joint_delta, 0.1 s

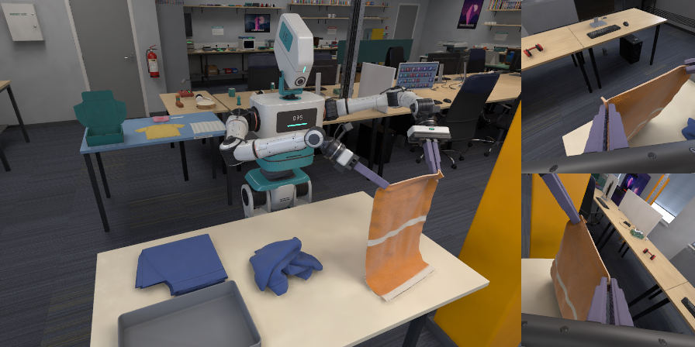R joints 85 27 -69 81 -105 47 -15, 686 10 1170, 62 63 -48, 79 -51 35, 6. L joints 116 49 -107 83 -81 47 -168, 685 238 1170, 68 -32 -66, -40 -92 4, 4. Torso joints 393. Base. Camera 1303 -677 1635, -82 35 -46, 39 92 1

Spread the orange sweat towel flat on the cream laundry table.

R458545495568526483426501 L495541488571487517507496
